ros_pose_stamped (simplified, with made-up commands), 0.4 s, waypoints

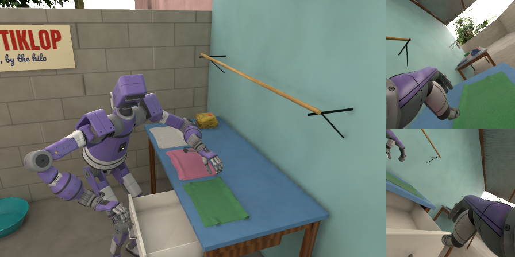R 389 -318 831, 69 13 -71, 70 13 71, 41, tips 15 19 124, 21 75 125, 4 75 125, -13 76 121. L 585 170 927, 52 -14 -84, -82 21 -54, 47, tips 15 -16 124, 21 -78 125, 4 -78 125, -13 -78 122. Base. Camera 1254 -1008 1804, -52 75 -42, 82 58 3
right_pose: {position: {x: 0.3894, y: -0.3178, z: 0.8309}, orientation: {x: 0.592, y: 0.710, z: 0.293, w: 0.245}}
right_gripper: {position: 0.0413}
right_thumb: {thumb_x: 0.0147, thumb_y: 0.0187, thumb_z: 0.1240}
right_index: {index_x: 0.0215, index_y: 0.0750, index_z: 0.1255}
right_middle: {middle_x: 0.0036, middle_y: 0.0751, middle_z: 0.1250}
right_ring: {ring_x: -0.0128, ring_y: 0.0758, ring_z: 0.1214}
left_pose: {position: {x: 0.5853, y: 0.1697, z: 0.9272}, orientation: {x: -0.587, y: 0.760, z: -0.221, w: 0.170}}
left_gripper: {position: 0.0469}
left_thumb: {thumb_x: 0.0147, thumb_y: -0.0159, thumb_z: 0.1240}
left_index: {index_x: 0.0210, index_y: -0.0779, index_z: 0.1251}
left_middle: {middle_x: 0.0037, middle_y: -0.0776, middle_z: 0.1250}
left_ring: {ring_x: -0.0126, ring_y: -0.0783, ring_z: 0.1216}
base: {forward: 0.0000, left: 0.0000, turn_left: 0.000}

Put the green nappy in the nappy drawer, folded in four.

right_pose: {position: {x: 0.4378, y: -0.2910, z: 0.8735}, orientation: {x: 0.700, y: 0.662, z: 0.188, w: 0.192}}
right_gripper: {position: 0.0470}
right_thumb: {thumb_x: 0.0147, thumb_y: 0.0156, thumb_z: 0.1240}
right_index: {index_x: 0.0215, index_y: 0.0791, index_z: 0.1255}
right_middle: {middle_x: 0.0036, middle_y: 0.0793, middle_z: 0.1251}
right_ring: {ring_x: -0.0128, ring_y: 0.0799, ring_z: 0.1214}
left_pose: {position: {x: 0.6242, y: 0.1751, z: 0.9185}, orientation: {x: -0.540, y: 0.819, z: -0.159, w: 0.109}}
left_gripper: {position: 0.0499}
left_thumb: {thumb_x: 0.0153, thumb_y: -0.0131, thumb_z: 0.1240}
left_index: {index_x: 0.0210, index_y: -0.0800, index_z: 0.1250}
left_middle: {middle_x: 0.0037, middle_y: -0.0793, middle_z: 0.1250}
left_ring: {ring_x: -0.0126, ring_y: -0.0813, ring_z: 0.1216}
base: {forward: 0.0001, left: 0.0001, turn_left: 0.000}
